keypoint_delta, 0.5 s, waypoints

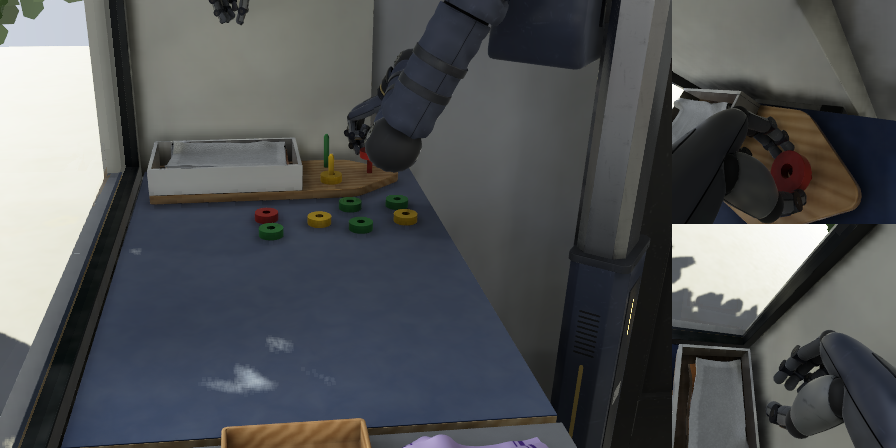R -202 251 1588, 0 100 0, -90 0 44, 20, tips 15 29 124, 21 64 125, 4 65 125, -13 65 121, -28 66 109. L 79 536 1637, 0 100 0, 81 0 -58, 40, tips 15 -17 125, 24 -72 125, 6 -72 125, -10 -40 65, -21 -39 59. Base. Camera 1544, 0 40 92, 100 -1 0

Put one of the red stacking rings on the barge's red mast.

R500500500496500502504500498t500500500i500500500m500500500r500500500l500500500 L500512500495500502503500497t500498500i500501500m500501500r500500499l500500500 B500500500
